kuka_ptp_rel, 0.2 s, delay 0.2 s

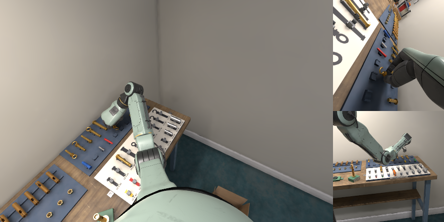R joints -31 37 71 47 -105 -114, 517 444 40, 14 37 -92, -88 47 5, 0, tips 18 44 149, 22 67 150, 8 54 76, -13 52 68. Torso joints 625. Base. Camera 105 21 752, 63 18 -76, 27 -96 0

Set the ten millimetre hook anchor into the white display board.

PTP_REL {A1 -0.01, A2 0.10, A3 -0.06, A4 0.01, A5 -0.02, A6 0.04}
